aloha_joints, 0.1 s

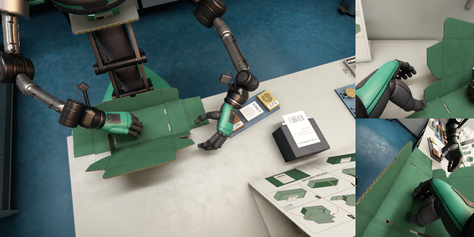R joints 58 24 -51 82 76 -74 -43, 527 -18 867, 1 0 -100, 12 99 0, 43, tips 15 18 124, 21 75 125, 4 76 125, -13 77 122, -27 78 109. L joints 53 40 -34 62 100 -59 0, 639 219 914, -11 -75 -65, -99 16 -1, 71, tips 15 -4 124, 21 -90 126, 4 -90 125, -13 -90 121, -27 -91 109. Torso joints 251. Base. Camera 844 94 1565, -39 10 -92, 29 96 -2
[0.928, 0.690, -0.586, 1.084, 1.739, -1.025, -0.005, 0.74, 0.015, -0.004, 0.124, 0.021, -0.090, 0.126, 0.004, -0.090, 0.125, -0.013, -0.090, 0.121, -0.027, -0.091, 0.109, 1.007, 0.421, -0.885, 1.438, 1.321, -1.299, -0.747, 0.45, 0.015, 0.018, 0.124, 0.021, 0.075, 0.125, 0.004, 0.076, 0.125, -0.013, 0.077, 0.122, -0.027, 0.078, 0.109, 0.251, 0.000, 0.000, 0.000]

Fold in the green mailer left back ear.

[1.061, 0.510, -0.564, 0.728, 1.762, -1.035, -0.140, 0.74, 0.015, -0.004, 0.124, 0.021, -0.090, 0.126, 0.004, -0.090, 0.125, -0.013, -0.090, 0.121, -0.027, -0.092, 0.109, 1.003, 0.416, -0.900, 1.421, 1.309, -1.302, -0.756, 0.48, 0.014, 0.017, 0.124, 0.022, 0.078, 0.126, 0.004, 0.076, 0.126, -0.013, 0.077, 0.122, -0.027, 0.078, 0.109, 0.250, 0.000, 0.000, 0.000]
